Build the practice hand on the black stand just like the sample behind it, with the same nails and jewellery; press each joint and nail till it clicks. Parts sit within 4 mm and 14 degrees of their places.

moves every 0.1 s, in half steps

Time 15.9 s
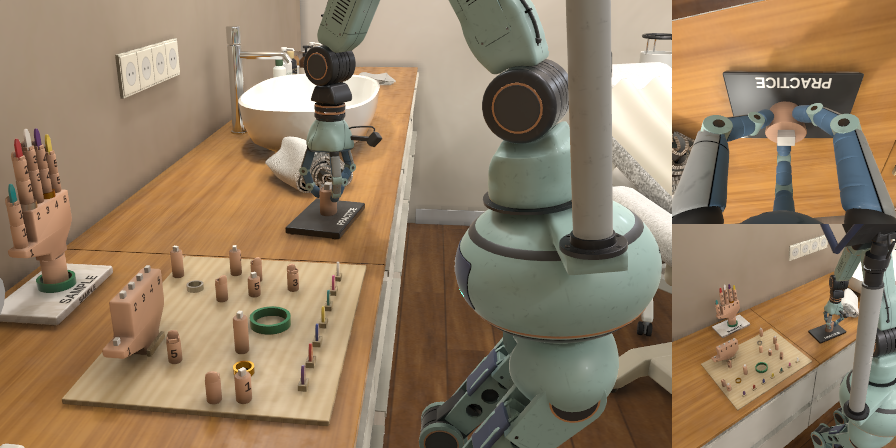C521 R498606567499600499427499432029t500478644i521507645m479512645e536470539

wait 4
Rt500513495i481492491m519489491
Rt500501500i499500500m501500500
Rt500498500i502501500m498501500
Rt500497499i503502499m497502499
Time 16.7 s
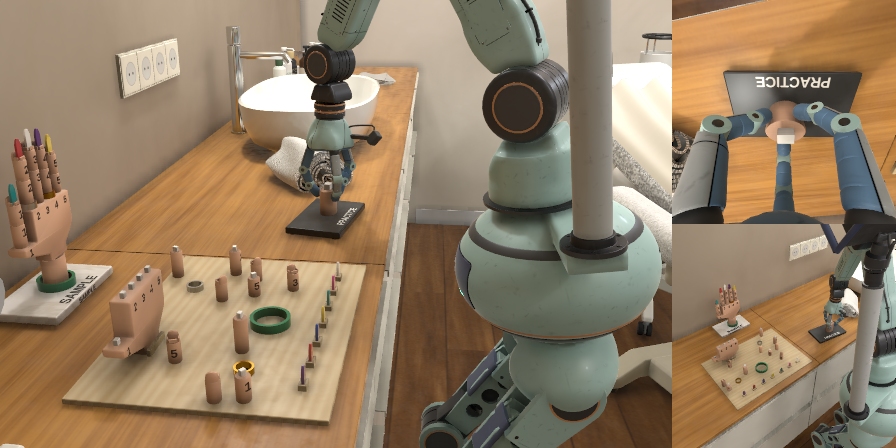C521 R498605567499600499427499432034t500476645i524507646m477513646e536470539

Rt500489500i510508500m491505500
Rt500484501i513512500m488507500
Rt500488502i509510501m491505501
Rt500495501i503506501
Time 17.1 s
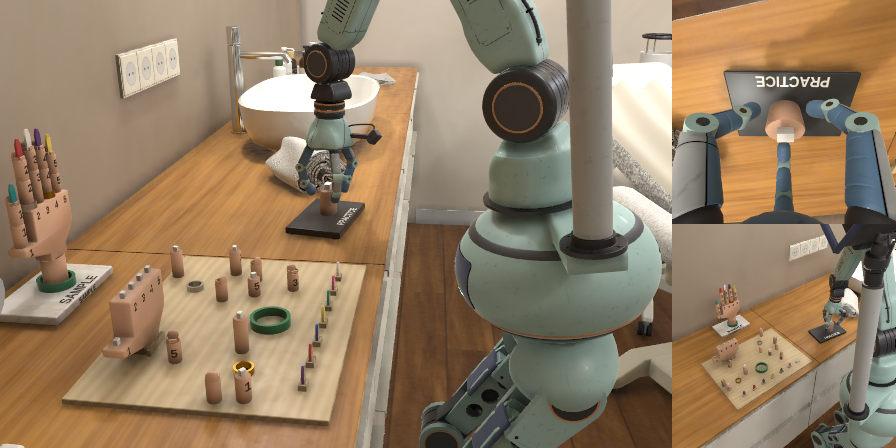C521 R498605567499600499427499432061t500461646i534518646m467519646e537469539

hold
hold
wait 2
R500492494
R497480484t500496500i504502500m496502500
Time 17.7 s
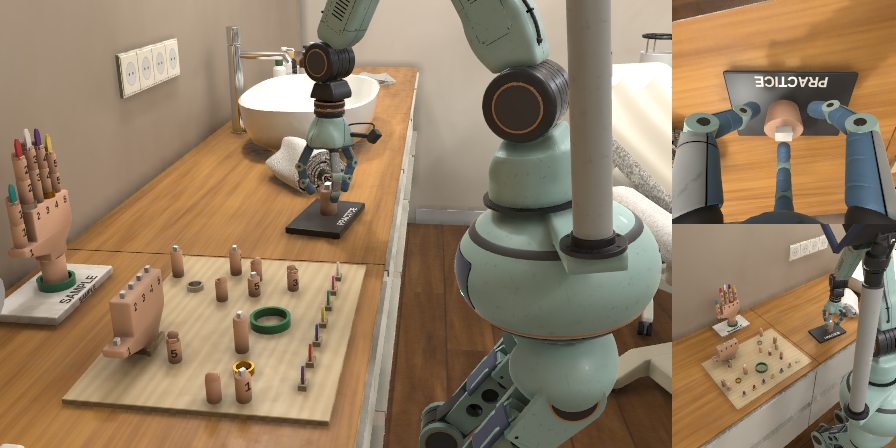C521 R498603566499600499427499432062t500461646i534520647m466519646e537469538

R494468466
R490462446i503502500
R485458424
R480460406500502500500
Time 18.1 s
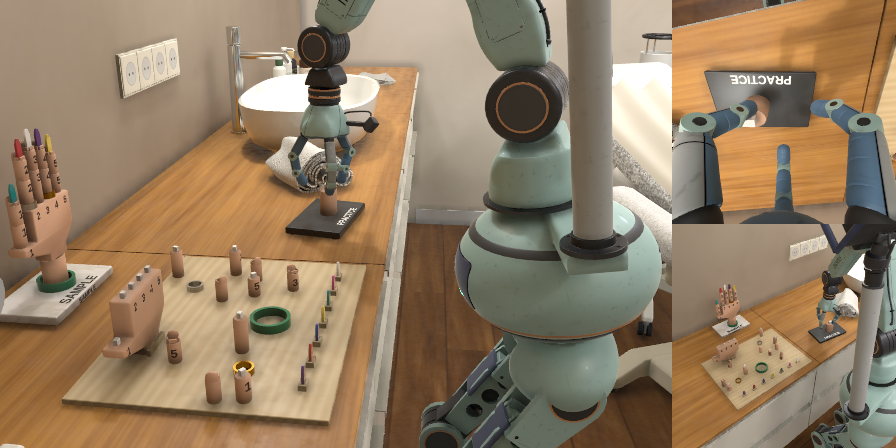C521 R495595553499600500427500432069t500458646i537521647m463521646e544465530

R480470396
R479482387
R479492387
R477500384
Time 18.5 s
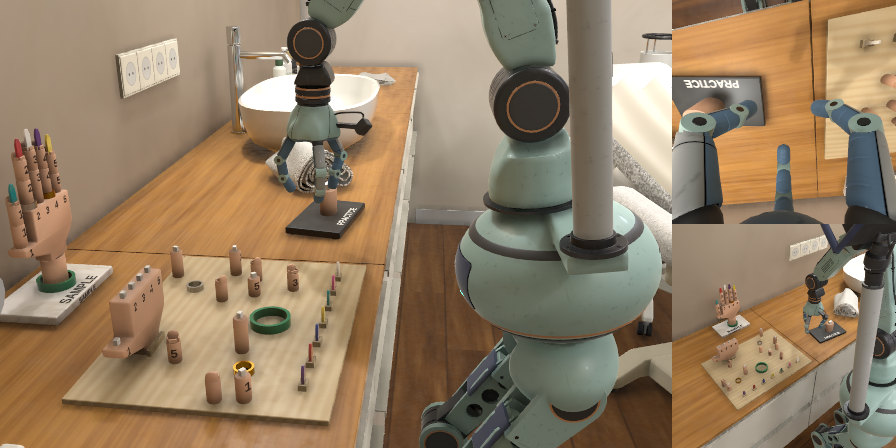C521 R491591529499600501426500432069t500458646i537522647m463521646e547463523

R476506382
R477510384
R478514386497502499500
R477518384
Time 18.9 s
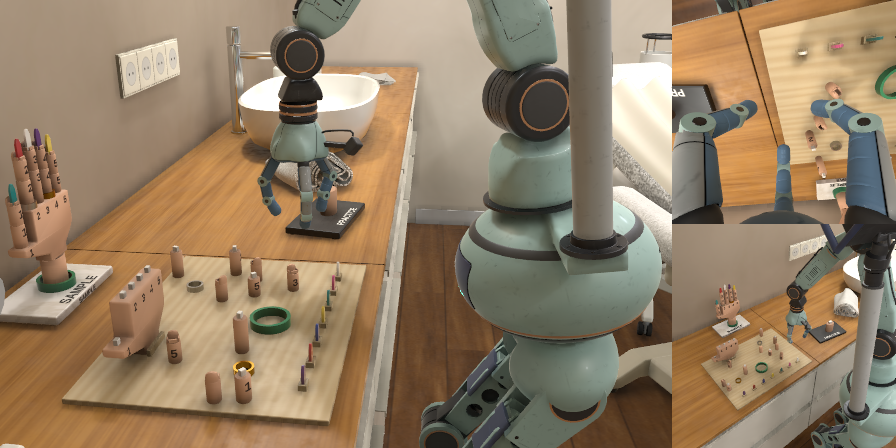C521 R486594503500600501426501433069t500458646i537522647m463521646e542464516

R475522385
R476524386
R480526389
R480528396
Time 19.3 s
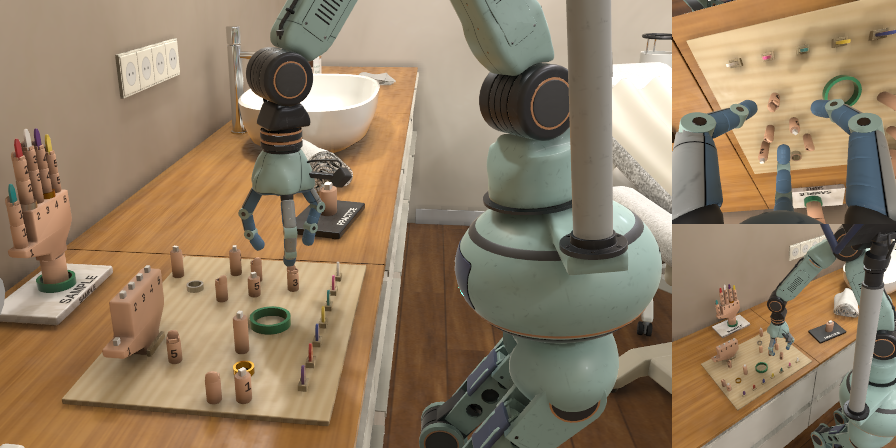C521 R481599479500600501426501433069t500458646i537522647m463521646e533470506

R481528404
R482528416
R487526432
R491520452
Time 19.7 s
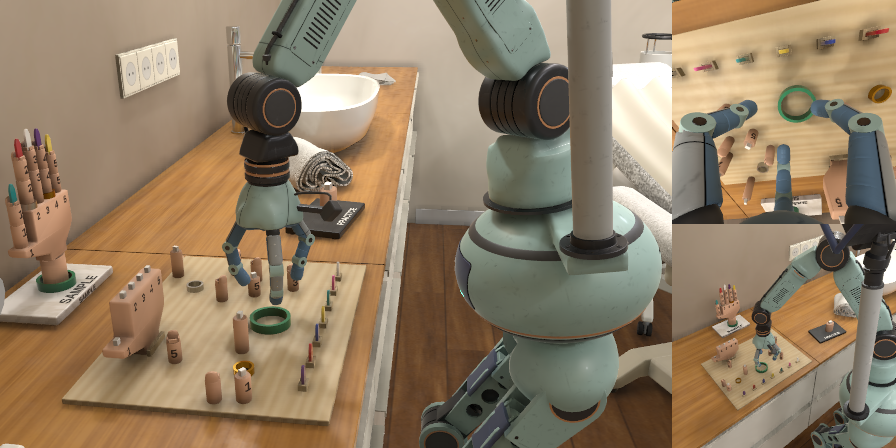C521 R477604462500600501426501433069t500458646i537522647m463521646e526477496

R495514472
R497508484
R497504493
hold
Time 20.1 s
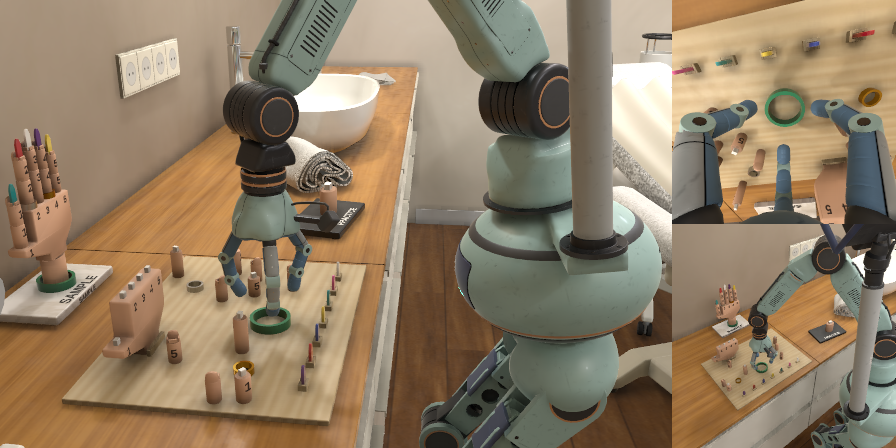C521 R477606459500600500426500433069t500458646i537522647m463521646e524479493

R500500500
hold
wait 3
R500504500
R500510500
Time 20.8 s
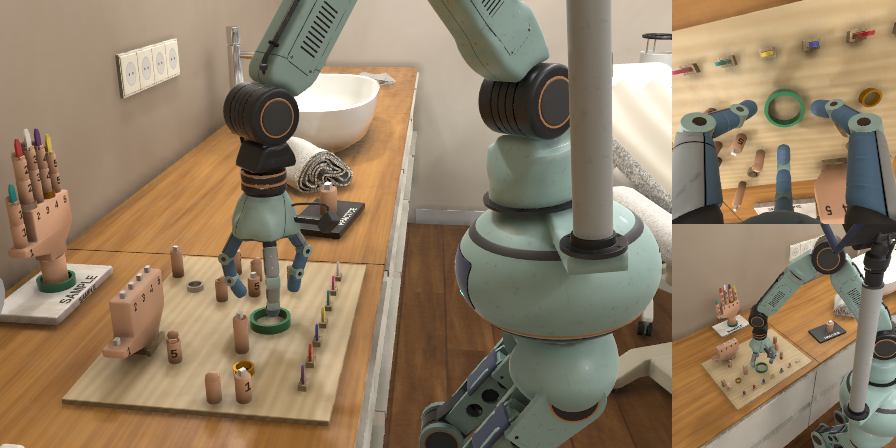C521 R477606459500600500426500433069t500458646i537522647m463521646e524479493

R499518498
R499526498
R499528498
R500526500
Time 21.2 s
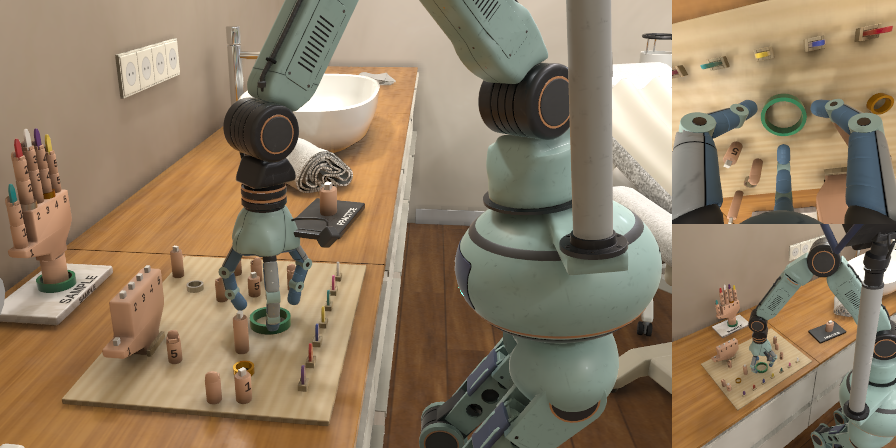C521 R477612459500600500426500433069t500458646i537522647m463521646e521481491

R500520500
R500512500
hold
R502502499
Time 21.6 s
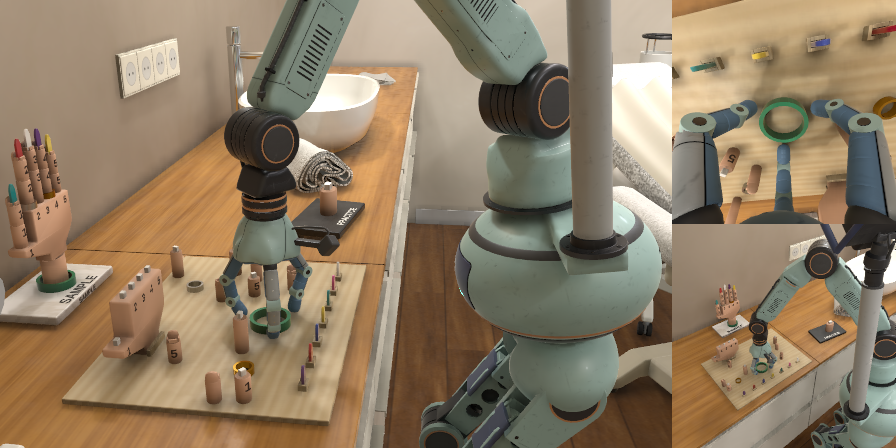C521 R477614459500600500426500433069t500458646i537522647m463521646e520483491

Rt500504500i496497500m504498500
R500500500
Rt500505500i495497500m504498500
Rt500504500i495497500m504498500
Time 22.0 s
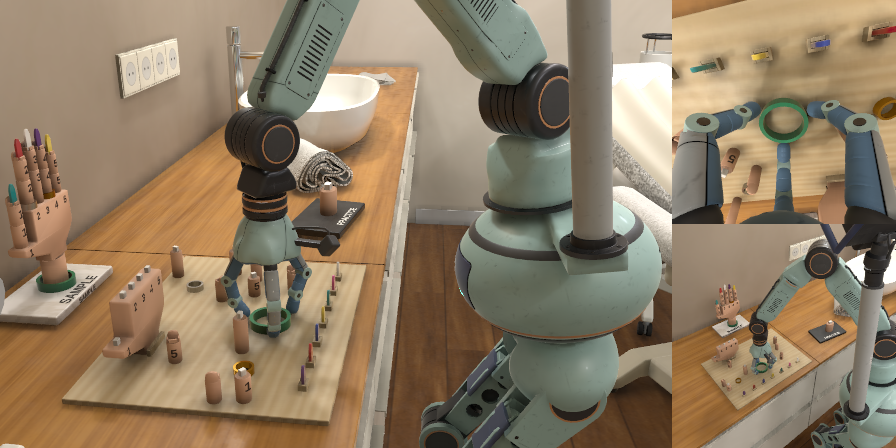C521 R477614459500600500426500433060t500462646i533519647m466519646e520483491

Rt500504500i495497500m504498500
Rt500504500i495497500m504498500
Rt500501500i498499500m504498500
Rt500503499i495497498m504498499
Rt500510497i487493495m512493496
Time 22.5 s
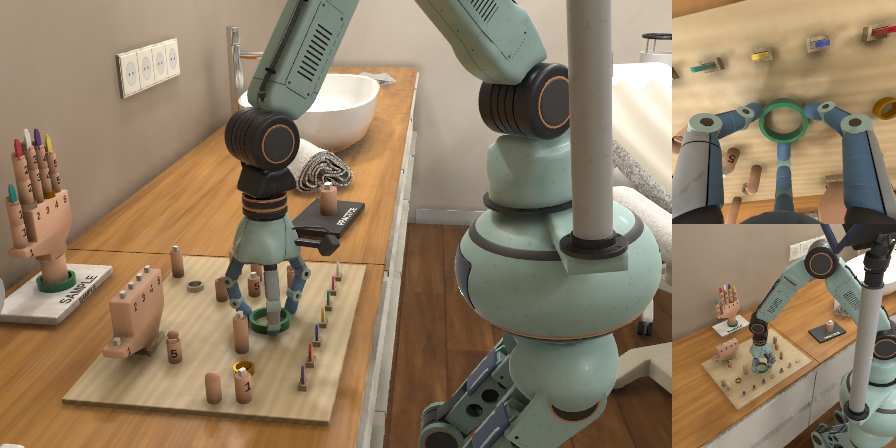C521 R477614459500600500426500433054t500465646i529517647m469518646e520483491

Rt500516495i479488491m519489492
Rt500517495i479488491m521488492
hold
hold
R500494500
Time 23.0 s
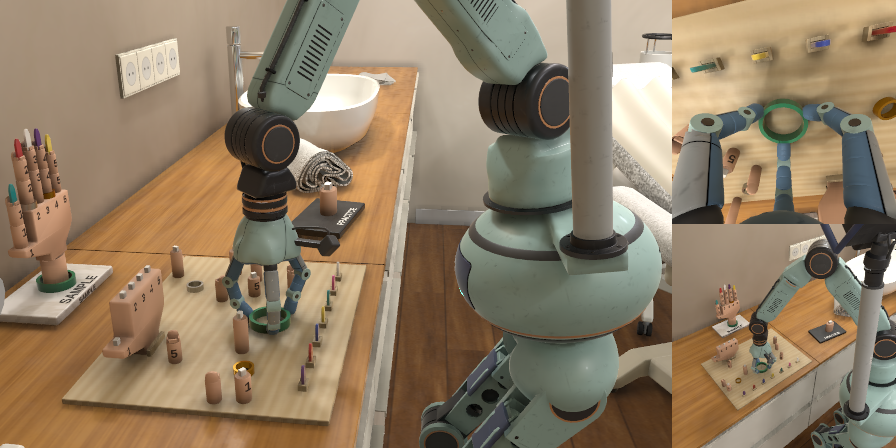C521 R477614459500600500426500433051t500466646i528516646m470517646e520483491

R502486504
R504470514
R505456526
R509446546
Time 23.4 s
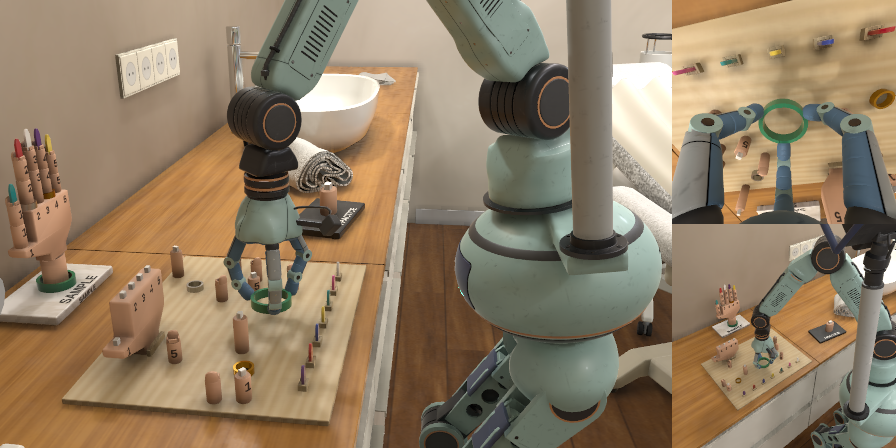C521 R478607463500600500426500433051t500466646i528516646m470517646e523479494

R512442564
R515444583
R518452594
R519462603
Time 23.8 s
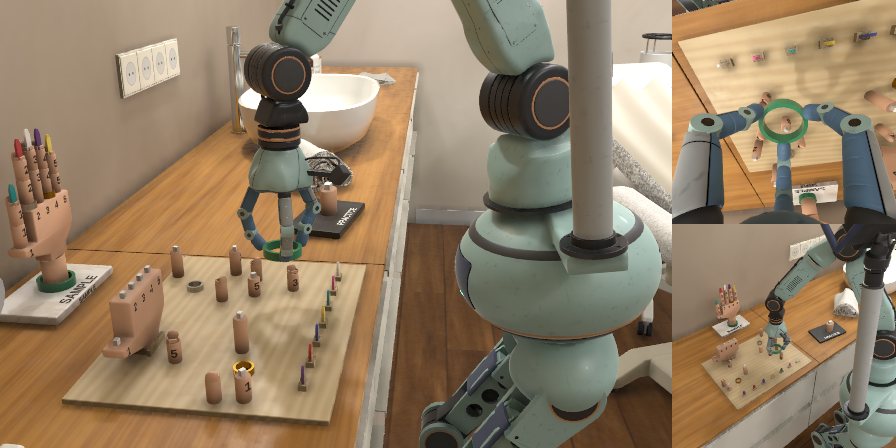C521 R481595482499600499426499433051t500466646i528516646m470517646e534470506

R521470606
R521476606
R520482609
R518488610
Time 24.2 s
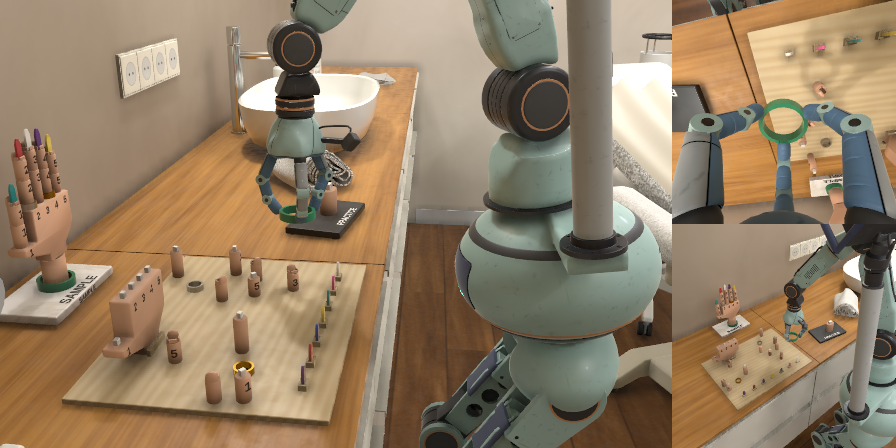C521 R486590505499600499426499433051t500466646i528516646m470517646e543464516

R520490611
R521494613
R521498613
R519502613
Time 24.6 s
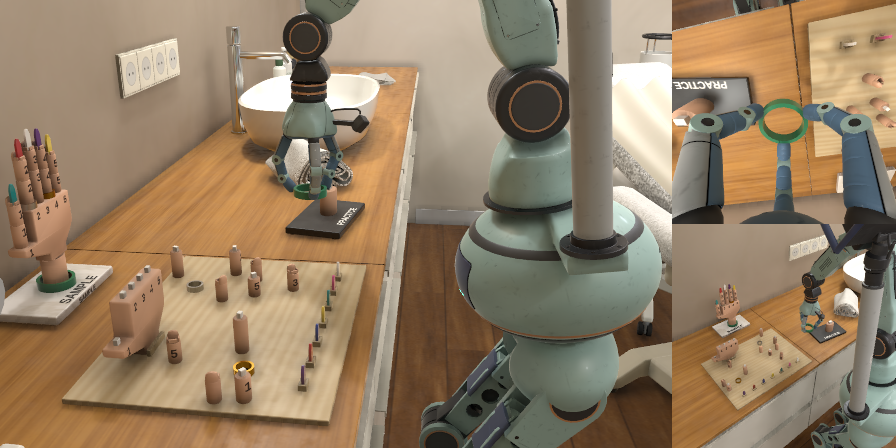C521 R491589529500600499426499433051t500466646i528516646m470517646e549462522

R519504613
R520508609
R519510607
R516512595i481488492m519488492
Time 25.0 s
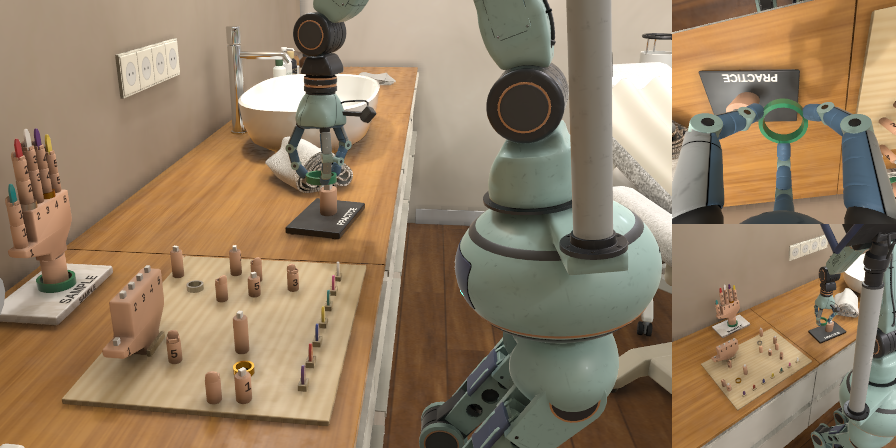C521 R495591552500600499426499433051t500466646i528516646m470517646e548463527

R515514583
R512516564
R509514546
R504510531
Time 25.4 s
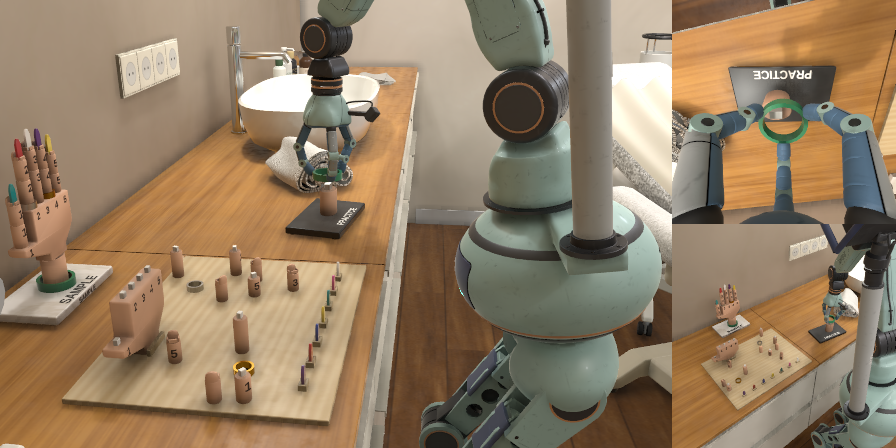C521 R497593565500600499426499433051t500466646i528516646m470517646e544465533

R503506516
R500504506
R499502503503500501500
hold
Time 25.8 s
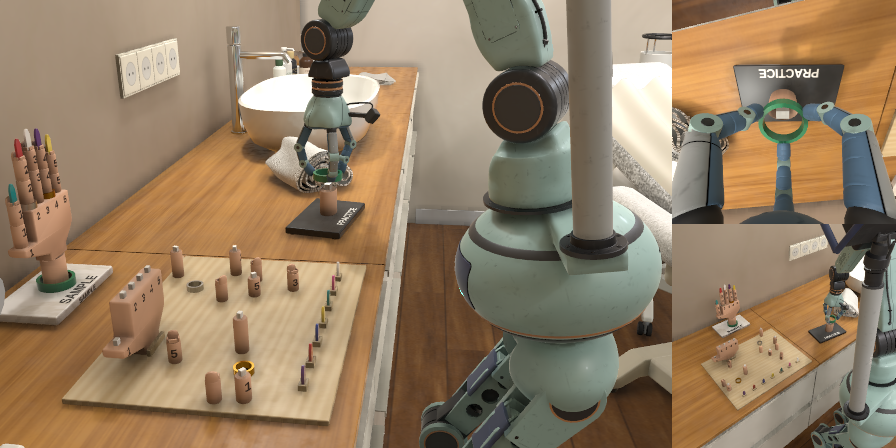C521 R497594567499600500426500433051t500466646i528516646m470517646e544465534

hold
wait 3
R502502499
R503506501
R501512502
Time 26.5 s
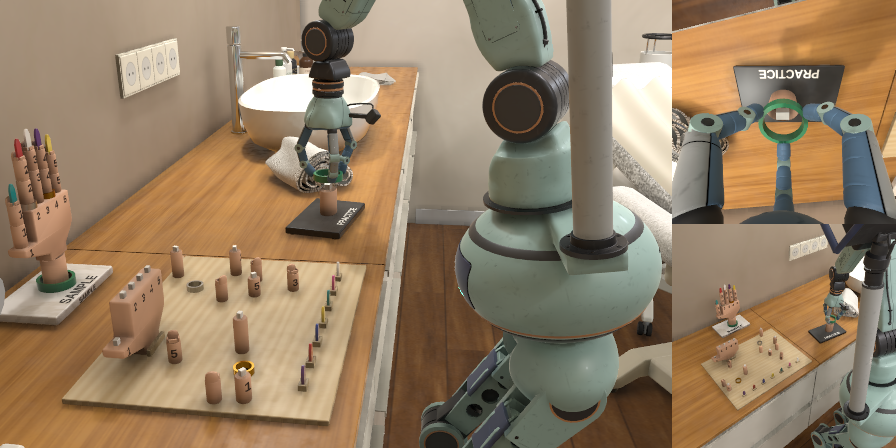C521 R498595567499600500426500433051t500466646i528516646m470517646e543465534

R501516502
R500518500502500499500
R500522500
R500526500
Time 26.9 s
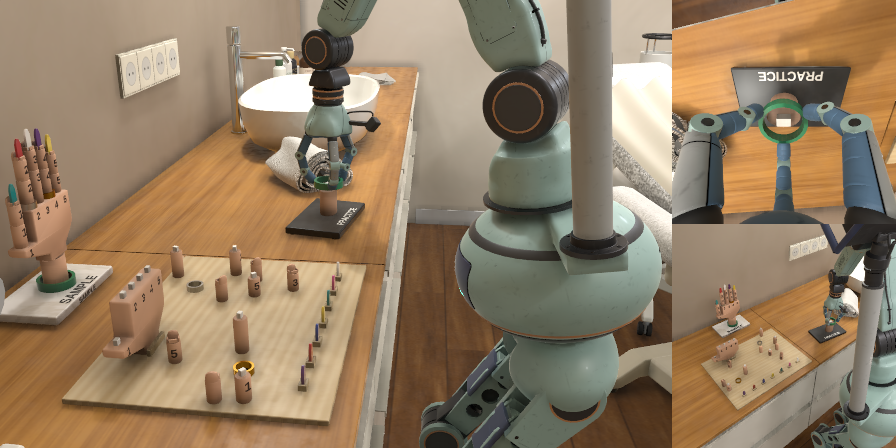C521 R498599567500600501426501433051t500466646i528516646m470517646e540467536

R500530500
R500536500
R500540500
R500540500
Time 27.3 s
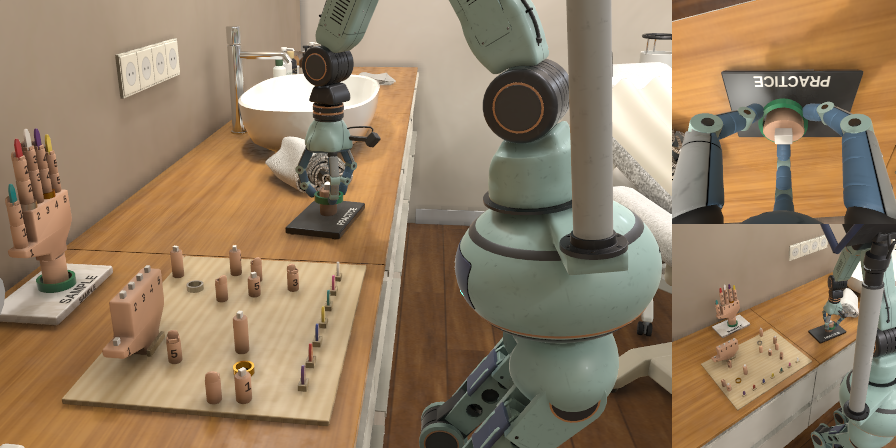C521 R498607567500600501426501433051t500466646i528516646m470517646e535470539

R500532500
R500520500
R500512500
hold
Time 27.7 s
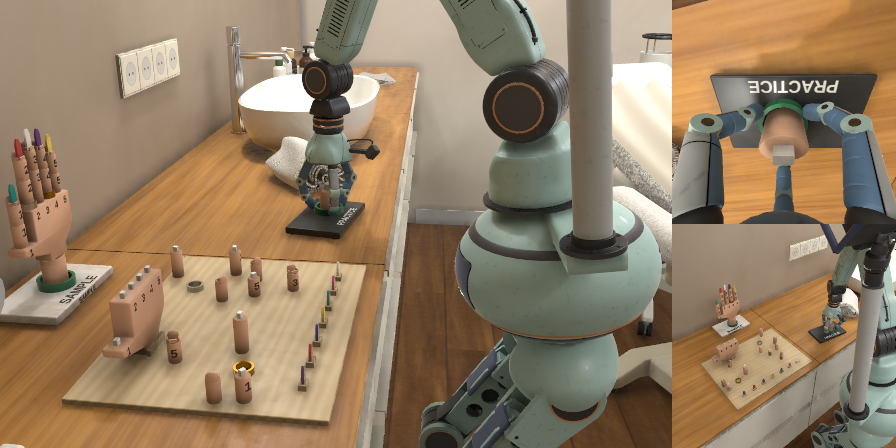C521 R498612567500600501426501433051t500466646i528516646m470517646e531473541

hold
hold
Rt500508498i490494497m510494497
Rt500500499i499500500m501500500
Rt500498500i502501500m498501500
